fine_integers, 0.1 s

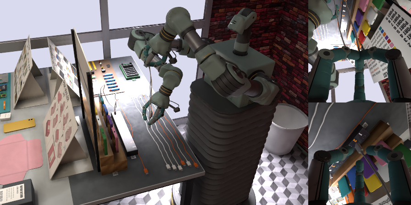R 462 -64 168, 50 2 -86, 86 5 50, 29, tips 0 -23 147, 20 12 147, -19 11 146. L 497 -31 494, 31 -35 -88, 80 60 4, 0, tips 0 7 134, 6 -4 133, -7 -4 134. Base. Camera 1034 944 1116, -41 -70 -59, -87 49 3
46220,-6361,16834,18705,19853,5303,2946,0,-2305,14684,1981,1163,14668,-1928,1095,14623,49695,-3064,49445,12162,23850,-2487,0,0,691,13386,650,-414,13333,-657,-420,13361,0,0,0

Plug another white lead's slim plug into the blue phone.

46384,-6218,16804,18702,19855,5312,2992,0,-2316,14690,2036,1184,14653,-1904,1041,14554,49705,-3092,49443,12165,23857,-2482,0,0,-282,12656,-578,285,12362,567,292,12351,4,14,3
